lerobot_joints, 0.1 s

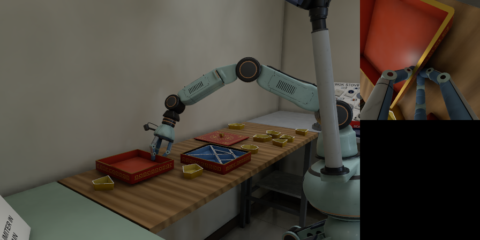R joints -29 48 65 29 47 99, 527 435 23, -1 49 -87, 2 -87 -49, 4, tips 0 -16 147, 5 5 146, -5 5 146. Torso joints 180. Base. Camera -391 1294 447, 66 -73 -20, -74 -67 0
{"j1.pos": -29.4, "j2.pos": 47.8, "j3.pos": 65.2, "j4.pos": 28.7, "j5.pos": 47.1, "j6.pos": 99.3, "grip.pos": 3, "thumb_x.pos": 0.0, "thumb_y.pos": -16.3, "thumb_z.pos": 146.7, "index_x.pos": 4.6, "index_y.pos": 5.2, "index_z.pos": 146.0, "middle_x.pos": -5.3, "middle_y.pos": 5.2, "middle_z.pos": 145.8, "t1.pos": 180.0, "forward.pos": 0.0, "left.pos": 0.0, "turn_left.pos": 0.0}

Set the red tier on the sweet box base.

{"j1.pos": -29.2, "j2.pos": 47.7, "j3.pos": 65.5, "j4.pos": 29.7, "j5.pos": 46.9, "j6.pos": 98.5, "grip.pos": 21, "thumb_x.pos": 0.0, "thumb_y.pos": 11.6, "thumb_z.pos": 129.3, "index_x.pos": -24.6, "index_y.pos": -14.3, "index_z.pos": 116.8, "middle_x.pos": 24.8, "middle_y.pos": -14.3, "middle_z.pos": 117.7, "t1.pos": 180.0, "forward.pos": 0.0, "left.pos": 0.0, "turn_left.pos": 0.0}
